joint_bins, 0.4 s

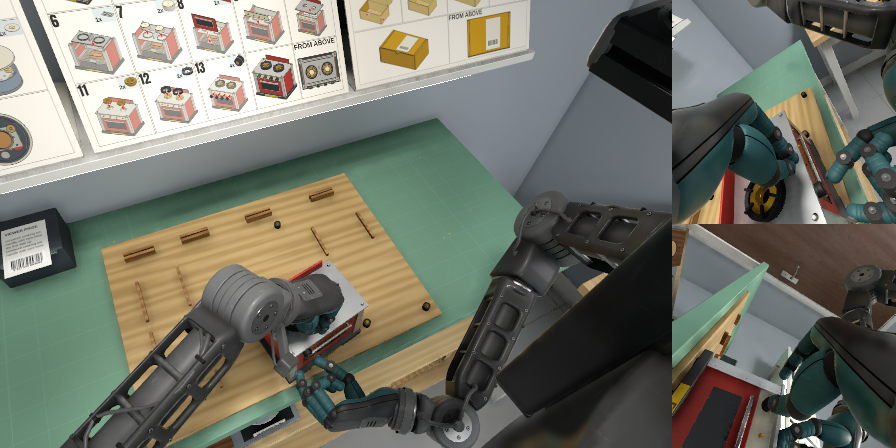R joints 46 25 -124 115 -71 -72 28, 301 74 110, 99 15 -5, -14 98 12, 12, tips 15 28 124, 15 66 126, 6 43 74, -10 40 65. L joints 38 47 -64 126 65 -59 -17, 350 32 141, 1 -5 -100, -11 99 -5, 0, tips 16 -41 123, 24 -48 125, 6 -48 124, -10 -42 58. Torso joints 540. Base. Camera 113 222 798, 48 -39 -79, -55 -83 9

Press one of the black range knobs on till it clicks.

129 122 126 121 125 125 121 31 128 128 128 128 128 128 128 128 128 128 128 128 128 128 128 128 128 128 128 0 128 127 128 127 129 128 128 128 128 128 128 128 128 128 128 128
